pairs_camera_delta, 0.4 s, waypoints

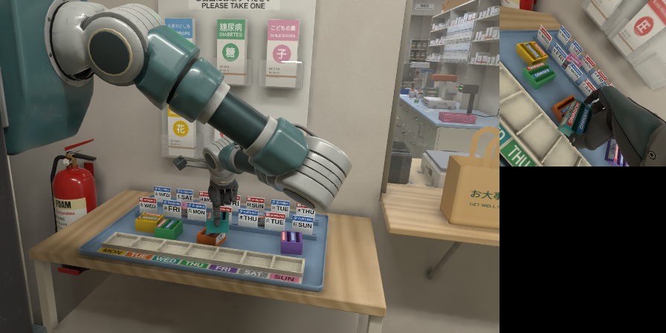R -88 134 1039, -2 97 25, -6 -25 97, 41, tips 15 9 124, 15 87 125, 6 45 63, -10 42 56, -22 42 51. Base. Camera 527, 3 -96 -28

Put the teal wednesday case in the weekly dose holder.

position x=-43 y=+6 z=-12 rotation rx=-1.0 ry=-26.5 rz=-8.5 grip=-15 thumb thumb_x=+1 thumb_y=+18 thumb_z=-2 index index_x=+1 index_y=-19 index_z=-1 middle middle_x=+0 middle_y=+0 middle_z=+0 ring ring_x=+0 ring_y=+1 ring_z=-1 little little_x=+0 little_y=+0 little_z=+0 | base forward=+0 left=+0 turn_left=+0.0
